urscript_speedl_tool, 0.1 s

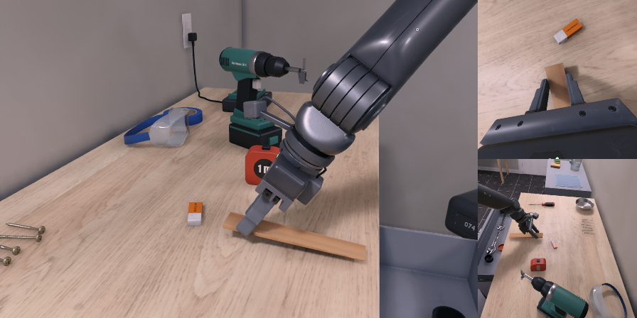R 14 304 520, -52 84 17, 31 0 95, 35. Camera 1244, 0 38 93, 100 1 0

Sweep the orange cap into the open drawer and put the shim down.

speedl(in_tool([0.020, -0.002, 0.084, 0.00, -0.24, 0.01]), a=5)
rq_move(197)
